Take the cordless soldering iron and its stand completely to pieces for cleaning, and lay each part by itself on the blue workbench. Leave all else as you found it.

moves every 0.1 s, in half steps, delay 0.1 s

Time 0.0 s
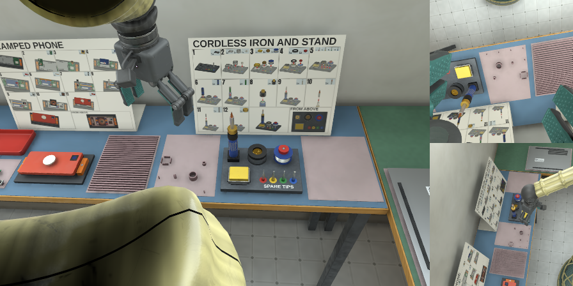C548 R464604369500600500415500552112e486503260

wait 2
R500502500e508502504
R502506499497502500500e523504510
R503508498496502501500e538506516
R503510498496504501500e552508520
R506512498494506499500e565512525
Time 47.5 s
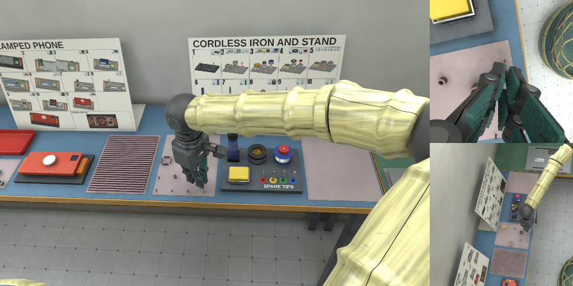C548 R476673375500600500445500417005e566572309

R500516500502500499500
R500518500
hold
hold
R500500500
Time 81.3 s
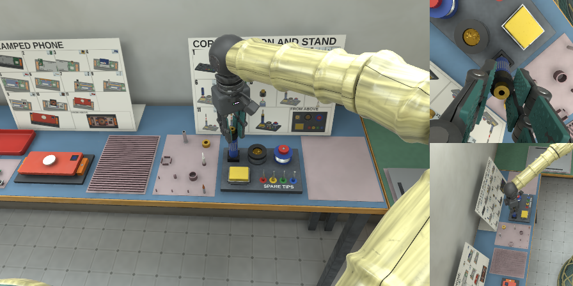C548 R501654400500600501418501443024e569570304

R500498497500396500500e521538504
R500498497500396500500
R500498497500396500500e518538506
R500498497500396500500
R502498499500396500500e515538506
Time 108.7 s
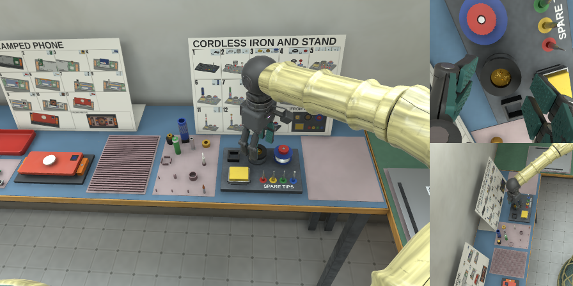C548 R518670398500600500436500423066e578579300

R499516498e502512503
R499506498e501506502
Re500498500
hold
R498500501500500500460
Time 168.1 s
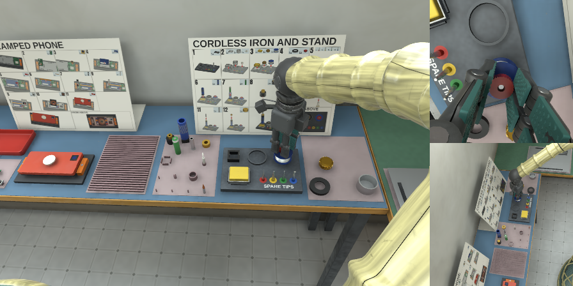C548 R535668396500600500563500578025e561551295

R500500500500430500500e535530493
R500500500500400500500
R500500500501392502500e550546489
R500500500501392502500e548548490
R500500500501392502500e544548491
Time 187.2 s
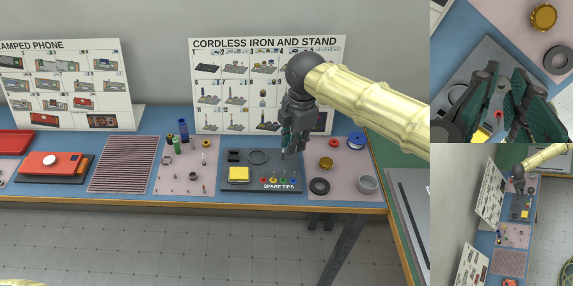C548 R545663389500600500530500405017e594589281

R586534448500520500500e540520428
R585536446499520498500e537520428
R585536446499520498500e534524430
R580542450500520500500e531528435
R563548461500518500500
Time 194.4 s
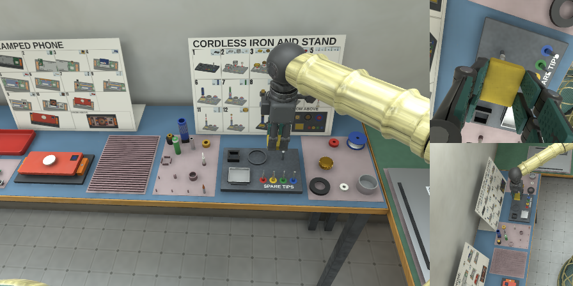C548 R536659397499600500491499400041e588587291

R595522550e505528509
R586546547e502536516
R572566540e502540519
R548576526e504540515
R524572514e505536509
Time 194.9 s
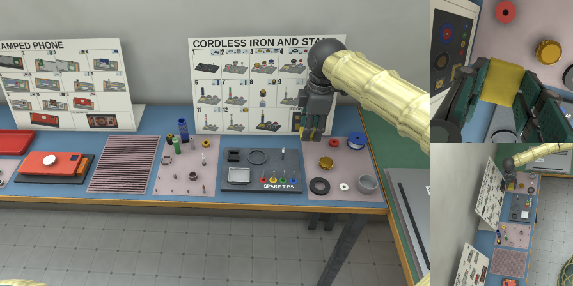C548 R559670409499600499491499400041e589596295

R507556505
R498534501
R499514498
R499504498
hold
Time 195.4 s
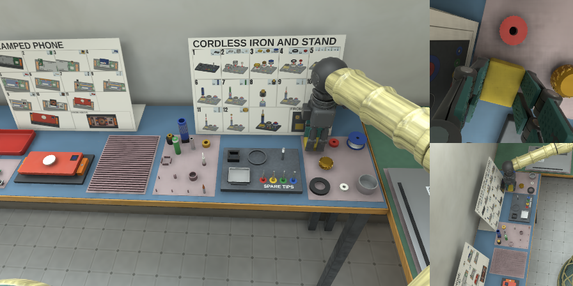C548 R561680410500600500491500400041e589600296

hold
R498502501500500500518
hold
hold
hold
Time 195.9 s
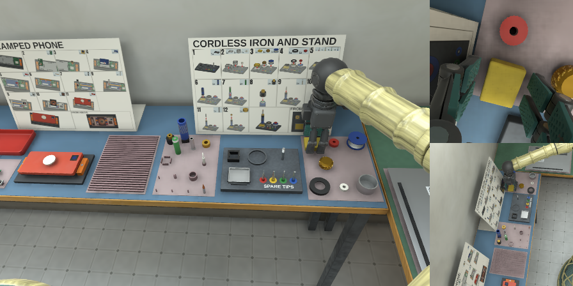C548 R561680410500600500491500400059e589600296

hold
hold
R495470497
R485440491e498472491
R458426479502498499500e499462483
R433434466e498460484
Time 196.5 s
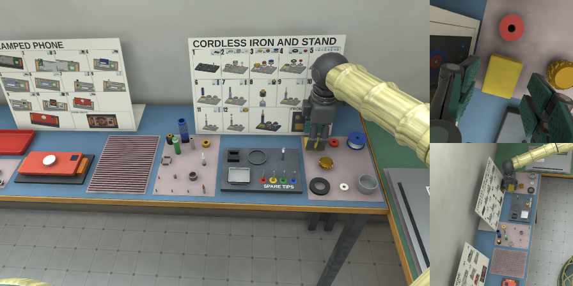C548 R559672409500600500491500400059e589595294

R415450457e496462485
R406464452e494466489
R401480448e494472492
R398486448e492476499
R398492448e488478504
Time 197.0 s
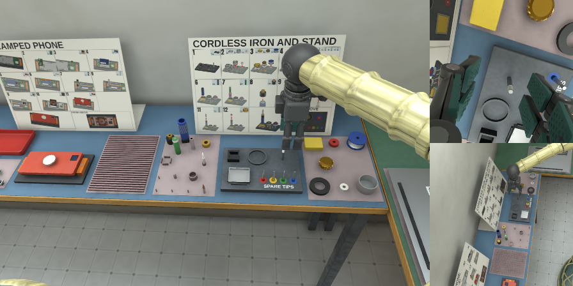C548 R535662397501600501492501400059e588586291

R398492448e485476507
R398498448e483478511
R402504450e482484516
R423520461e485496520
R449532474
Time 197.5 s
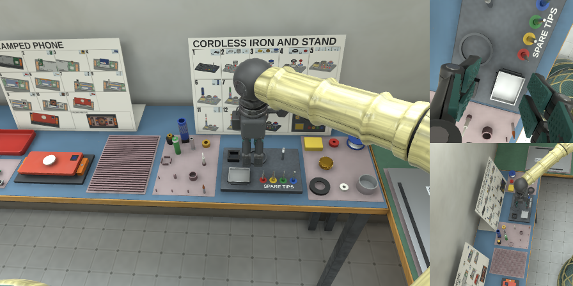C548 R508661384501600501492501400059e583581294

R474526487
R492510496
R499500498498500501500
hold
R500502500
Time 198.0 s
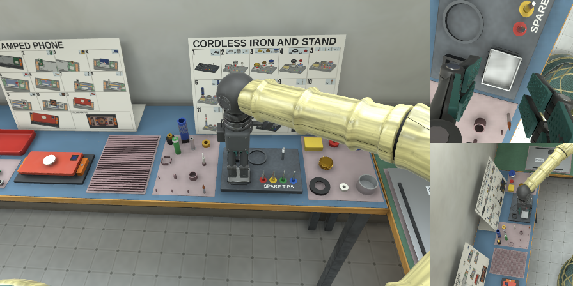C548 R504666381500600500492500400059e583581295

R500514500
R500530500
R498542501e503522510
R498544501e505524509
R500538500e502520509
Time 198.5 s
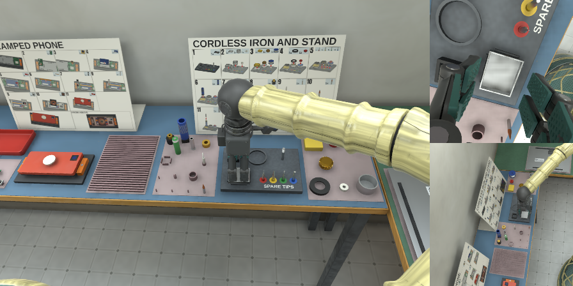C548 R504672382500600500492500400059e583585297

R500526500e502514506
R500514500
hold
hold
hold
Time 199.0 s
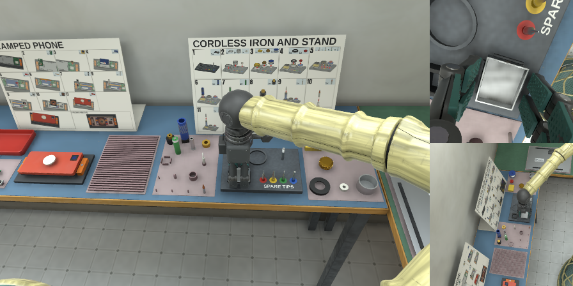C548 R504677382500600500492500400059e583587298

R498500501500502500460
R500500500500502500460
R499500498500500500460
R499500498500500500490
R499500498500500500490
R499500498500500500490
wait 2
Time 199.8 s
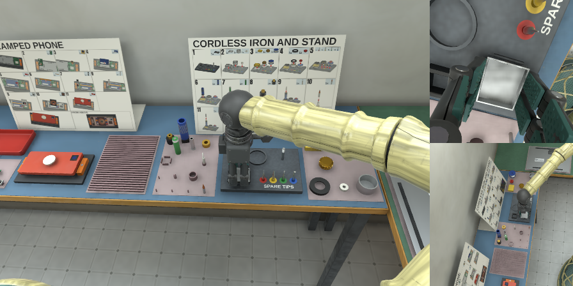C548 R504677382500600500491500400047e583587298

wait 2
R499488498
R500474500
R508450501
R522432503e506476475
R549430507e517484464
R574444510e525494457
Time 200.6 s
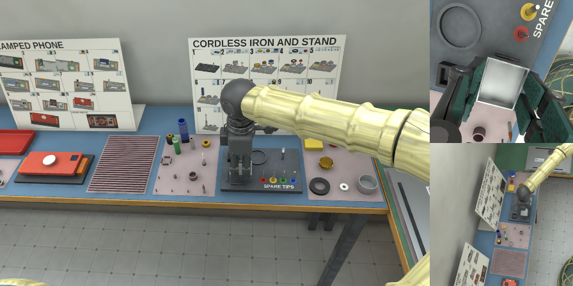C548 R507666382500600501491501400047e585582292

R592460514e528498455
R600478513e529506457
R602492514e528512461
R604502512e526518465
R605506514e524520469
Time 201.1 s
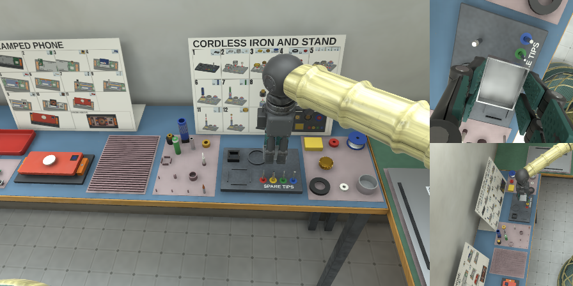C548 R533659385499600500491500400047e592585281

R604510515e522520473
R602514514e520522477
R602520514e520526480
R601526515
R598532515
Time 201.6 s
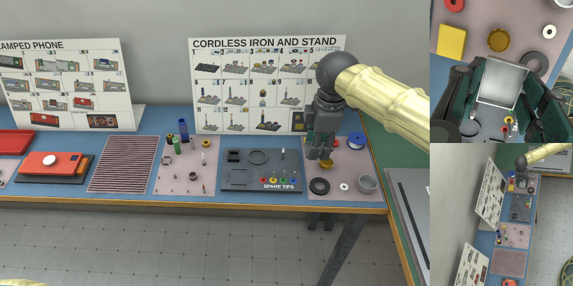C548 R561663388499600500491500400047e598591275

R591542512
R581554510e512534496
R557562508e512540499
R532562505e508536504
R511546501
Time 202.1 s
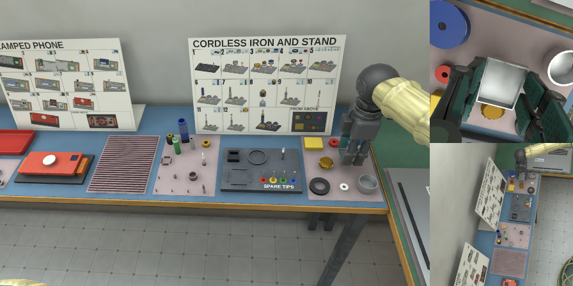C548 R582676390499600500491499400047e601600274

R500528500
R497512500
hold
hold
R500502500500500500514
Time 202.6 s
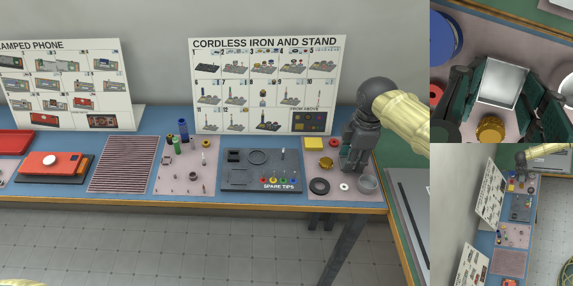C548 R583681391500600500491500400047e601601274

R500502500500500500512
hold
hold
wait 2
R492474499
R480452498
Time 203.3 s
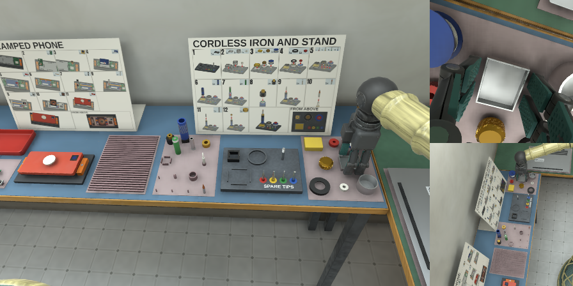C548 R583682390500600500491500400059e601600274

R453442491e495472494
R425450485e493474498
R410462482e491472502
R404470481e489472506
R401476481e487476513
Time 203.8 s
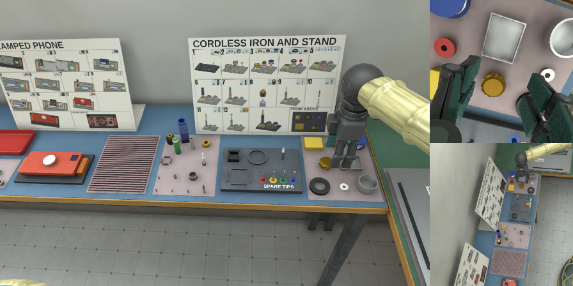C548 R566669387500600500491500400059e599592274

R398478481e486476514
R398480481e484478518
R401480481e482478522
R401480481e480478523
R401480481e477474526
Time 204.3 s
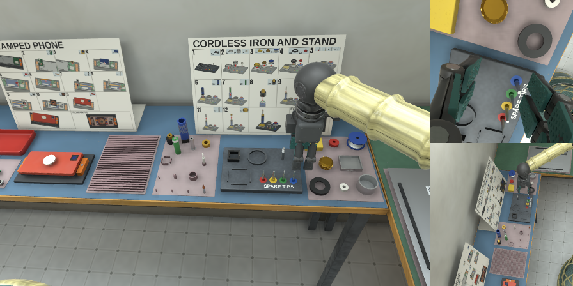C548 R539663383500600500491500400059e594586279

R400488479e475478530
R404498481e476484534
R428518486e482498532
R455530492e489508524
R479524496
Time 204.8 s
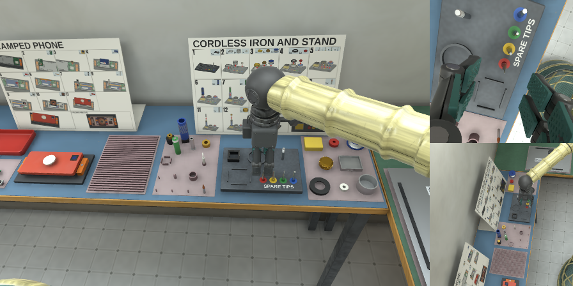C548 R516663379501600500491500400059e589583287

hold
R500500500
hold
hold
hold
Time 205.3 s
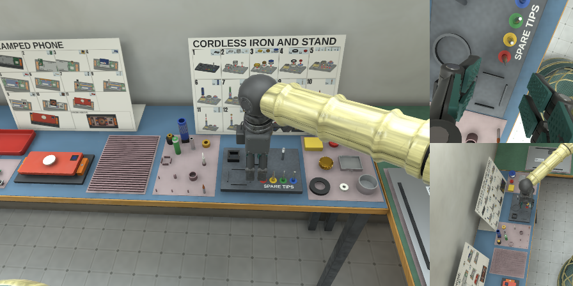C548 R515666378500600500491500400059e589584287

R502520499500498500460
R504542499
R506548501
R506538501e505522506
R503522500
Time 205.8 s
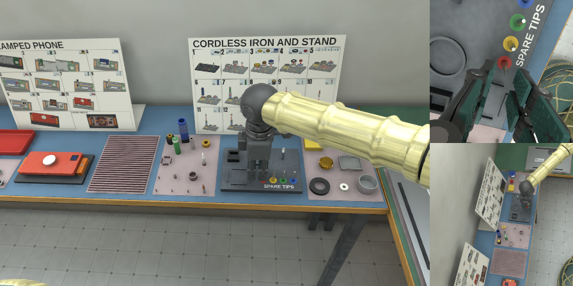C548 R516674379500600500492500400019e589587289

hold
hold
hold
R499500498500500500481
hold
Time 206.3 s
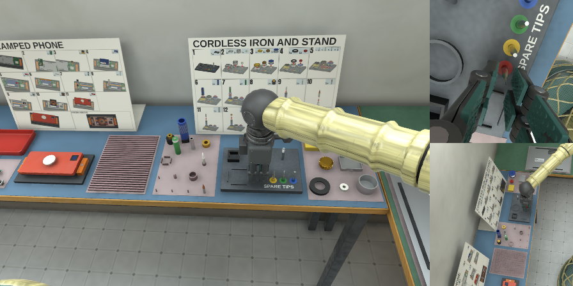C548 R516675379500600500492500400019e590588289

hold
hold
hold
hold
R500492500
R500482500
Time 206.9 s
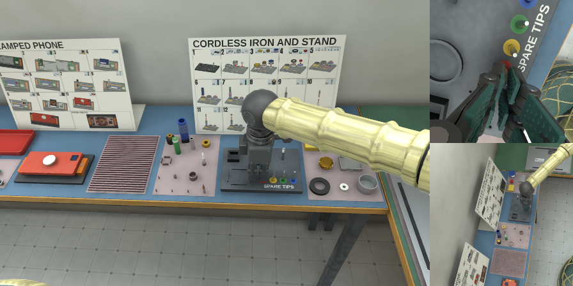C548 R516675379500600500492500400006e590588289

R500472500
R494466499500498500500
R476458496500486500500e491486505
R453454491500474500500e484486515
R425466485499464498500e475486530
